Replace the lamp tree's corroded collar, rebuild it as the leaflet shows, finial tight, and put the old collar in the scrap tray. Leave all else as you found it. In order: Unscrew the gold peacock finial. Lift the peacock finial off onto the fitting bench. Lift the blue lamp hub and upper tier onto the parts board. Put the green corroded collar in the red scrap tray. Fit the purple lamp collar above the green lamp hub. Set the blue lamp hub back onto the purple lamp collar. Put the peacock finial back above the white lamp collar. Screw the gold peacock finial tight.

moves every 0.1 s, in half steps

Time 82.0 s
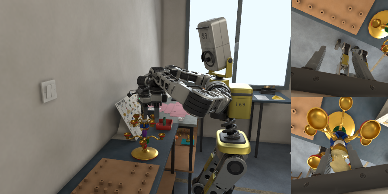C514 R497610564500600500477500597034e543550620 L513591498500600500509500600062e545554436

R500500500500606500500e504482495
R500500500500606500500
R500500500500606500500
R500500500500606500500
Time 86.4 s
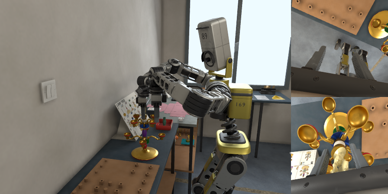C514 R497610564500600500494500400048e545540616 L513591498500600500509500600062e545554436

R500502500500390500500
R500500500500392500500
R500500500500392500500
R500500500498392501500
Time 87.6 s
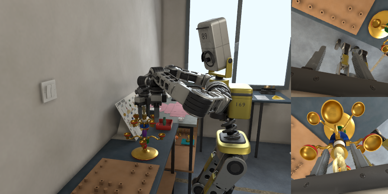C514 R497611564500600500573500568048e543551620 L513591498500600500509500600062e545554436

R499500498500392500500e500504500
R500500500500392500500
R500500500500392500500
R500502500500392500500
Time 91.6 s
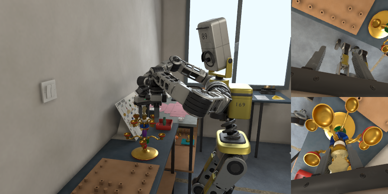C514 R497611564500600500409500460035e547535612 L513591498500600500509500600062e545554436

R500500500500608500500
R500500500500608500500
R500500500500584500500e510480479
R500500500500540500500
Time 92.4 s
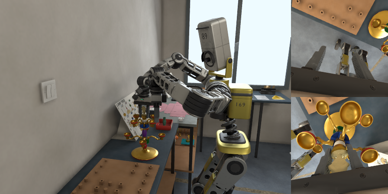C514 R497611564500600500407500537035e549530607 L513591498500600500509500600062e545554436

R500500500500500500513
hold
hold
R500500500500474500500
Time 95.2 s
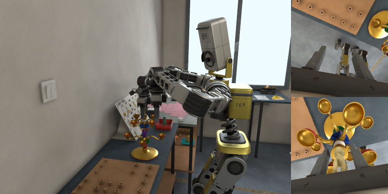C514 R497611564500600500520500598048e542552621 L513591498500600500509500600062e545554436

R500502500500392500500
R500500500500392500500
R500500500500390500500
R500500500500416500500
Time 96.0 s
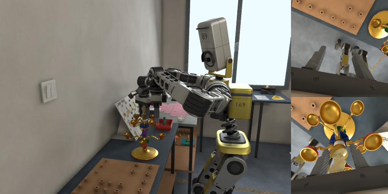C514 R497611564500600500435500576048e542555621 L513591498500600500509500600062e545554436

R500500500500500500460
R500500500500500500465
hold
R500500500500508500500e500490497
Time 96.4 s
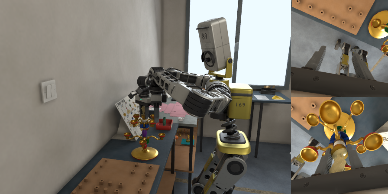C514 R497611564500600500436500576034e542555621 L513591498500600500509500600062e545554436

R500500500500546500500
R500500500500586500500
R500500500500606500500
R500500500500608500500
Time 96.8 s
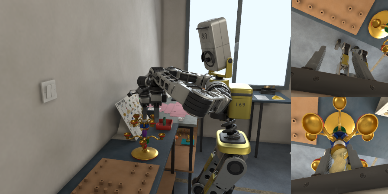C514 R497611564500600500495500600034e542553621 L513591498500600500509500600062e545554436

R500500500500608500500
R500500500502610499500
R500500500502610499500
R500500500500608500500e502486496
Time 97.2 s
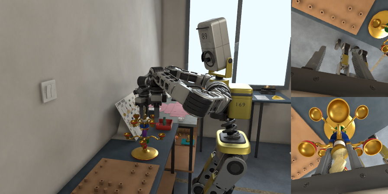C514 R497611564500600500570500571034e543552620 L513591498500600500509500600062e545554436

R500500500502608499500
R500500500502608499500
R500500500500610500500
R500500500500610500500e504482495
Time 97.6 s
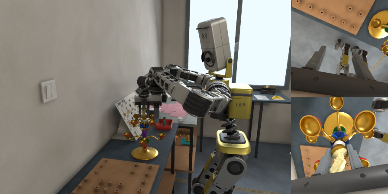C514 R497611564500600500600500496034e543549620 L513591498500600500509500600062e545554436

R501500502500608500500
R501500502500608500500
R500500500499608498500
R500500500499610498500e504480488
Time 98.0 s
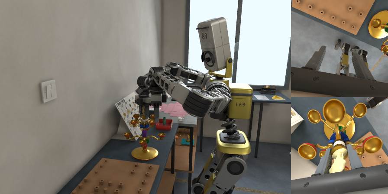C514 R497611564500600500573500431034e544545618 L513591498500600500509500600062e545554436

R500500500499610498500
R501500502499608498500
R501500502499608498500
R500500500499608498500
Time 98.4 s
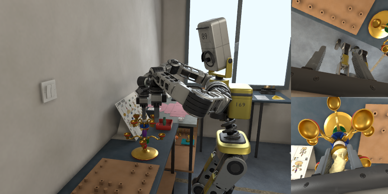C514 R497611564500600500488500401034e545541616 L513591498500600500509500600062e545554436

R500500500500608500500
R500500500500610500500
R500500500500610500500
R500500500500608500500
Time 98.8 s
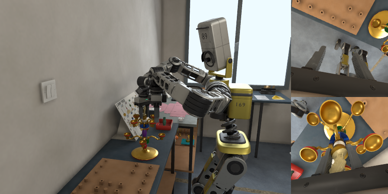C514 R497611564500600500419500442034e546537614 L513591498500600500509500600062e545554436

R500500500500608500500
R500500500500608500500e510476479
R500500500500608500500
R500500500500602500500
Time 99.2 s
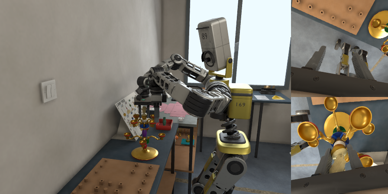C514 R497611564500600500402500520034e548532610 L513591498500600500509500600062e545554436

R500500500500564500500
hold
hold
hold
R500500500500500500514
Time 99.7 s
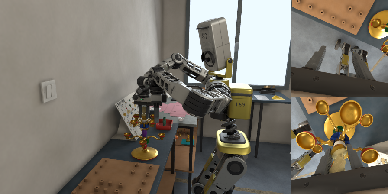C514 R497611564500600500407500537034e549531608 L513591498500600500509500600062e545554436

hold
hold
hold
R500500500500474500500
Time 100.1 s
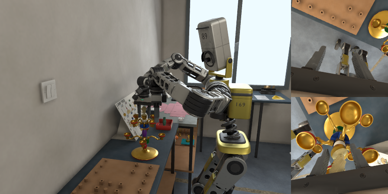C514 R497611564500600500407500537048e549531608 L513591498500600500509500600062e545554436

R500500500500432500500
R500500500500402500500
R500500500500392500500
R500500500500392500500
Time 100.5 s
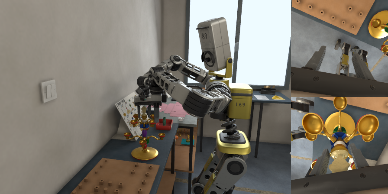C514 R497611564500600500401500484048e547535612 L513591498500600500509500600062e545554436

R500500500500392500500
R498500501500392500500
R500500500500392500500
R500500500500392500500
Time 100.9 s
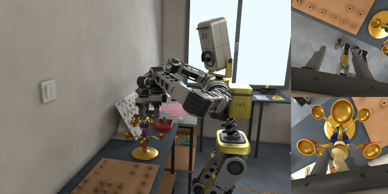C514 R497611564500600500454500411048e545540615 L513591498500600500509500600062e545554436

R500500500500392500500
R500502500500392500500e496514508
R500500500498390501500
R500500500500390500500
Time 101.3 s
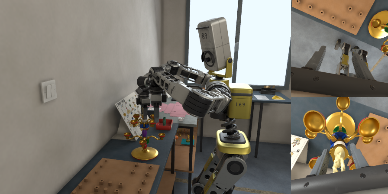C514 R497611564500600500535500406048e544543618 L513591498500600500509500600062e545554436

R500500500500392500500
R502502499499392498500
R500500500499392498500
R500500500500392500500
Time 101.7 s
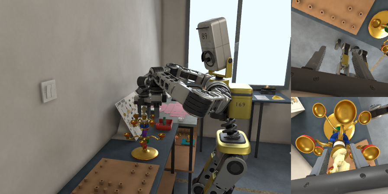C514 R497611564501600500588499453048e543547619 L513591498500600500509500600062e545554436

R500500500498392501500e498508504
R500500500500392500500
R500500500500392500500
R500500500500390500500
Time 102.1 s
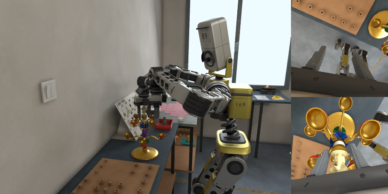C514 R497611564500600500591500542048e543550620 L513591498500600500509500600062e545554436

R500500500500390500500
R500500500500392500500
R500500500500392500500
R500502500500392500500
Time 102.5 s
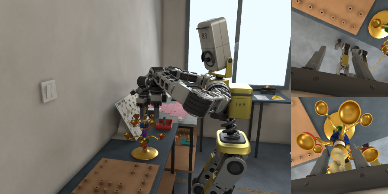C514 R497611564500600500540500592048e542553621 L513591498500600500509500600062e545554436

R500500500500392500500
R500500500500392500500e500502500
R500500500499390498500
R500500500500416500500
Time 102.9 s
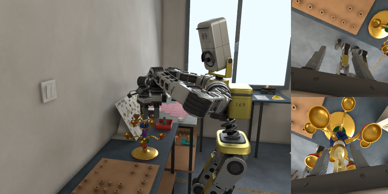C514 R497611565500600500450500587048e542554621 L513591498500600500509500600062e545554436

R502500499500460500500
R500500500
hold
hold
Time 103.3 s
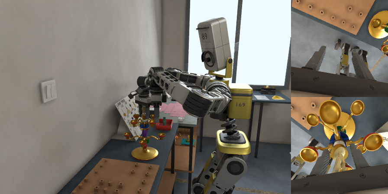C514 R497611564500600500435500576048e542555621 L513591498500600500509500600062e545554436

R500500500500500500460
R500500500500500500460
R500500500500500500465
hold
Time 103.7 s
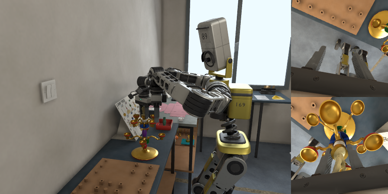C514 R497611564500600500435501576034e542555621 L513591498500600500509500600062e545554436

R500500500500526500500
R500500500500570500500
R500500500500598500500
R500500500502606499500
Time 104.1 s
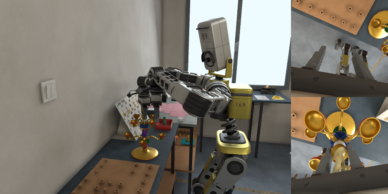C514 R497611564500600499485501599034e542554621 L513591498500600500509500600062e545554436

R500500500502608499500
R500500500503610500500
R500500500503610500500e504480495
R500500500502608499500
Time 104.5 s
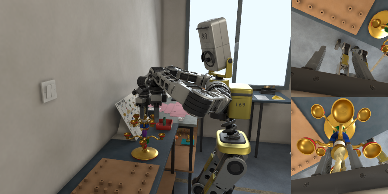C514 R497611564500600499563501578034e543552621 L513591498500600500509500600062e545554436

R500500500502608499500
R500500500502610499500
R500500500502610499500
R501500502502608499500
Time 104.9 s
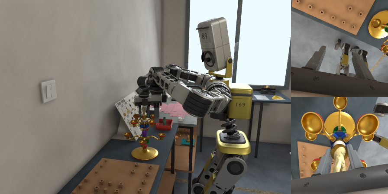C514 R497611564499600499599501517034e543549620 L513591498500600500509500600062e545554436

R501500502502608499500
R501500502500610497500
R500500500500610497500e505480489
R500500500500608497500
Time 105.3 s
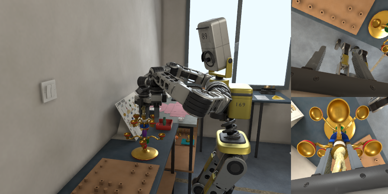C514 R497611564500600500572500431034e544546618 L513591498500600500509500600062e545554436

R500500500499608498500
R500500500499608498500
R500500500499608498500
R500500500500610500500
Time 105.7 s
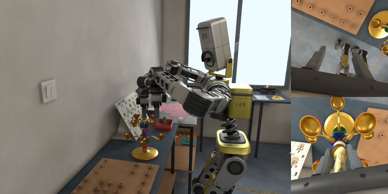C514 R497611564500600500498500400034e545542617 L513591498500600500509500600062e545554436

R500500500500610500500
R500500500500608500500
R500500500500608500500e508476487
R500500500500608500500
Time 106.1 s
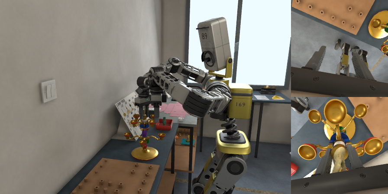C514 R497611564501600500425500434034e546538614 L513591498500600500509500600062e545554436

R500500500500608500500
R500500500500608500500
R500500500501610502500
R500500500503610500500
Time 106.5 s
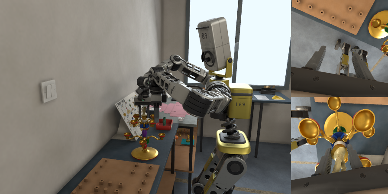C514 R497611564500600500401500511034e547534611 L513591498500600500509500600062e545554436

R500500500500584500500
R500500500500540500500
hold
hold
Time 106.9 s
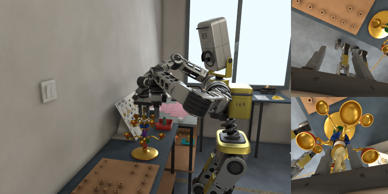C514 R497611564500600500407500538034e548532609 L513591498500600500509500600062e545554436

R500500500500500500514
hold
hold
hold
R500500500500492500500
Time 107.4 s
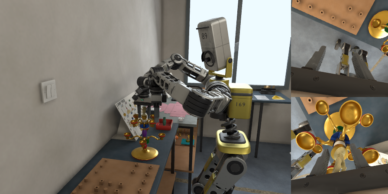C514 R497612564500600500407500538048e548532609 L513591498500600500509500600062e545554436

R500500500500454500500
R500500500500414500500
R500500500500396500500
R500500500500394500500
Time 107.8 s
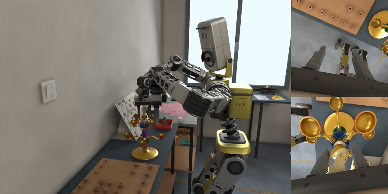C514 R497611564500600500401500484048e547535612 L513591498500600500509500600062e545554436

R500500500500394500500
R498500501500394500500
R500500500500394500500e496516512
R500502500500394500500
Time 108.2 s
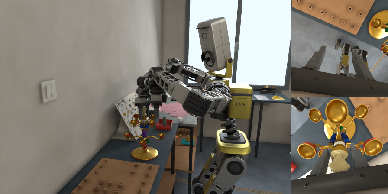C514 R497611564500600500443500418048e545539615 L513591498500600500509500600062e545554436

R500500500498392501500
R500500500500392500500
R500500500500394500500
R500502500500394500500
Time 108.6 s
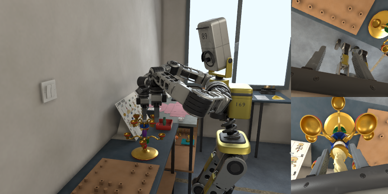C514 R497611564500600500511500401048e544544617 L513591498500600500509500600062e545554436

R500500500500394500500e499508506
R500500500500400500500
R500500500500438500500
hold
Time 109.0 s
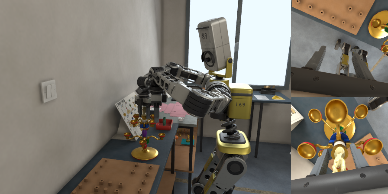C514 R497611564500600500577500436048e544546618 L513591498500600500509500600062e545554436

hold
R500500500500500500500
hold
R500500500500500500460
R500500500500500500460
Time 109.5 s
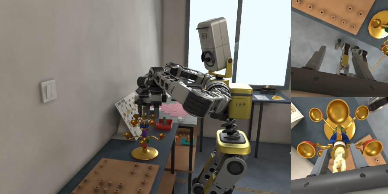C514 R497612564500600500578500437035e544546618 L513591498500600500509500600062e545554436

R500500500500500500465
hold
R500500500500508500500
R500500500500546500500
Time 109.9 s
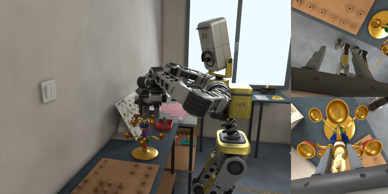C514 R497612564500600500577500436034e544546618 L513591498500600500509500600062e545554436

R500500500500586500500
R500500500500602500500
R500500500500606500500
R500500500500608500500
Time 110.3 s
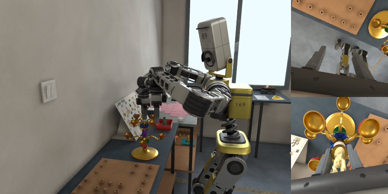C514 R497612564500600500515500401034e544543617 L513591498500600500509500600062e545554436

R500500500500608500500
R498500501500606500500e507476485
R498500501500606500500
R498500501500606500500
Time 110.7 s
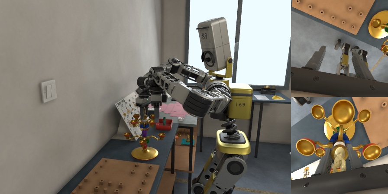C514 R497612564500600499439500421034e546539615 L513591498500600500509500600062e545554436

R498500501502606499500
R498500501502608499500
R500500503502608499500
R500500503502608499500
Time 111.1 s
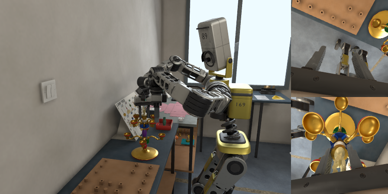C514 R497612564500600499401500490034e547535612 L513591498500600500509500600062e545554436

R501500502502600499500
R501500502502562499500
R501500502502524499500
hold
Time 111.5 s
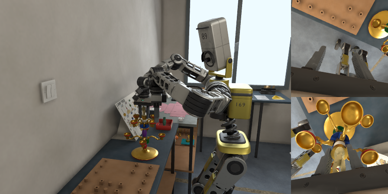C514 R497612564500600500406500535035e548532609 L513591498500600500509500600062e545554436

hold
R500500500500504500540
R500500500500504500540
R500500500500504500536
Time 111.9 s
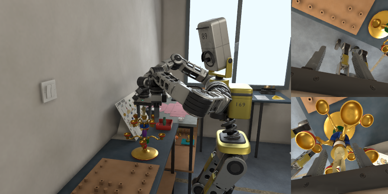C514 R497612564500600500407500537073e548532609 L513591498500600500509500600062e545554436

hold
hold
hold
R500496500
R500484500
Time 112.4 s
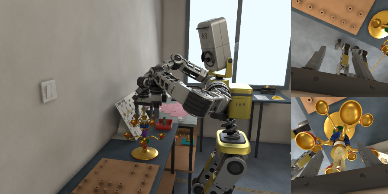C514 R497611564500600500407500538079e548532609 L513591498500600500509500600062e545554436

R500468500
R500448500
R501430502
R512418506500496500500
